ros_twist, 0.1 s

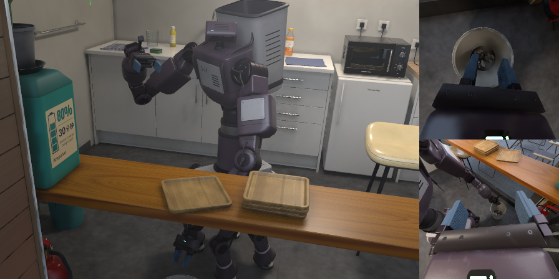R 462 -90 1165, -3 96 -29, 99 7 11, 94. L 547 377 446, 53 26 -81, 43 -90 -1, 40. Camera 1222 1596 1574, -51 -77 -38, -84 53 4

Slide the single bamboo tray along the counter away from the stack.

right_twist: {linear: {x: 0.000, y: 0.000, z: 0.000}, angular: {x: 0.00, y: 0.00, z: 0.00}}
right_gripper: {position: 0.094}
left_twist: {linear: {x: 0.031, y: -0.149, z: 0.136}, angular: {x: -0.19, y: -0.12, z: 0.31}}
left_gripper: {position: 0.040}
